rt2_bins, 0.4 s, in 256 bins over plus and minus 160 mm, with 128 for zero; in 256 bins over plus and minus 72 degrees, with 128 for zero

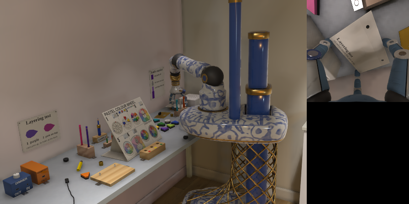R 390 -534 26, 0 0 -100, 92 38 0, 123, tips 0 -72 147, 61 34 146, -59 32 147. Base. Camera -142 1603 644, 30 -92 -26, -95 -30 -6

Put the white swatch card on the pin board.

0 128 129 167 128 128 128 61 128 128 128 128 128 128 128 128 128 128 128 128
